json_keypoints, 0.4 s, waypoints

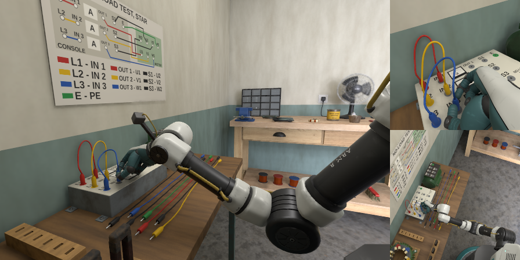R 649 -331 83, 59 41 -69, 60 -80 4, 4, tips 19 33 106, 18 60 107, 7 45 63, -11 43 56, -22 42 51. Base. Camera 291 122 306, 25 -95 -17, -97 -25 -2
{"arm": {"points": [577.9, -381.1, 166.3, 641.3, -321.8, 82.6, 656.1, -341.2, 83.5], "thumb": [19.3, 32.8, 106.0], "index": [18.4, 59.8, 107.0], "middle": [6.5, 44.7, 62.8], "ring": [-10.5, 43.2, 55.7], "little": [-22.2, 42.2, 50.9]}, "base": [0.0, 0.0, 0.000]}

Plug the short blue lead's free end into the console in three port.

{"arm": {"points": [579.1, -380.0, 180.5, 643.9, -322.4, 96.8, 655.9, -338.3, 97.6], "thumb": [17.3, 37.8, 106.0], "index": [18.4, 55.8, 108.0], "middle": [6.5, 43.7, 73.8], "ring": [-9.5, 40.2, 65.7], "little": [-21.2, 39.2, 59.9]}}
